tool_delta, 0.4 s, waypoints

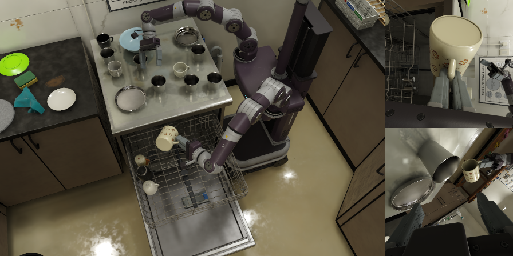R -204 1252 1135, 4 57 -82, 81 -50 -30, 94. L -64 1366 781, -67 24 70, 3 -93 36, 10. Base. Camera 2241, 0 85 53, 100 0 0

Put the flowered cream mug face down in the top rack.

R544407407539514467500 L525422621534498539490
